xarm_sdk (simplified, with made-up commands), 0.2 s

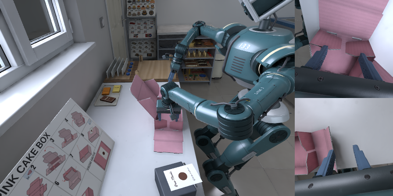R 388 -252 113, 32 11 -94, -5 -99 -14, 42. L 432 106 77, -3 -27 -96, 99 -11 0, 73. Base. Camera 512 782 641, 3 -84 -54, -100 -1 -4
right.set_servo_cartesian([387.9, -252.5, 112.9, -171.7, -17.9, -5.6])
right.set_gripper_position(326)
left.set_servo_cartesian([432.4, 106.0, 77.2, 179.7, 16.0, 83.7])
left.set_gripper_position(562)
base.move(0.0, 0.0, 0.0)

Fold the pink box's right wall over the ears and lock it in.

right.set_servo_cartesian([387.5, -264.0, 75.8, -169.6, -17.5, -5.3])
left.set_servo_cartesian([429.5, 107.3, 64.1, 181.0, 15.5, 83.9])
left.set_gripper_position(568)
